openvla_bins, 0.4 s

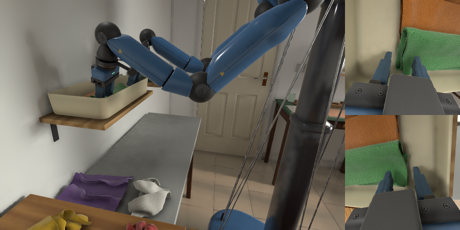R -192 -149 947, -35 92 17, 14 -13 98, 44. L -246 -65 720, -25 77 59, 28 -53 80, 44. Base. Camera 577, 2 -94 -35

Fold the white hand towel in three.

133 106 124 134 123 141 119 130 108 117 129 122 141 121 128 128 128
